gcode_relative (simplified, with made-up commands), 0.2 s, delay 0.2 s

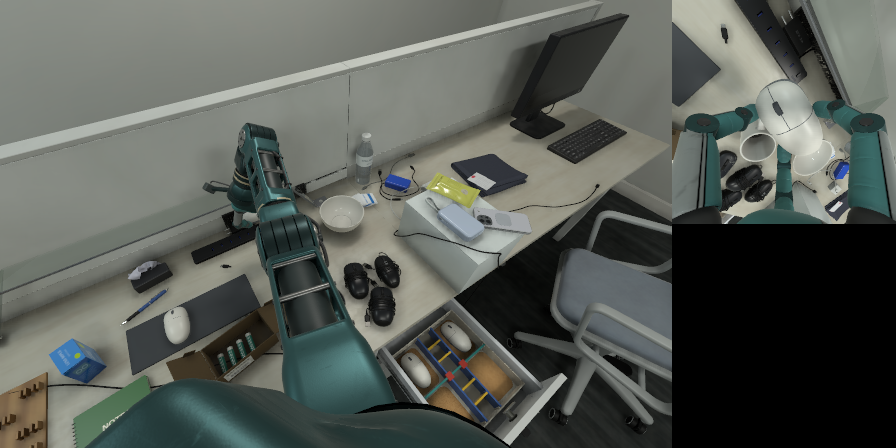R 353 563 942, 22 24 -95, 97 8 24, 63, tips 0 -39 152, 40 23 152, -30 18 152. Base. Head 41 49. Camera 89 52 1515, 49 43 -76, 66 -75 0

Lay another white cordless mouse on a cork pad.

G91 G1 X38.8 Y-23.2 Z-4.0 A-0.8 B-4.3 C12.1 S48.2
